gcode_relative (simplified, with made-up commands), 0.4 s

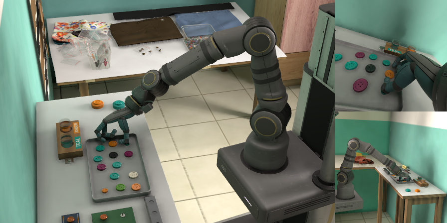R 520 -103 9, 27 38 -88, 90 -44 8, 21, tips 13 16 90, 14 63 91, 5 37 62. Base. Camera 758 931 847, -30 -76 -57, -93 37 0

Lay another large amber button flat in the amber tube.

G91 G1 X-0.3 Y0.4 Z-3.2 A-0.1 B0.3 C0.0 S21.8
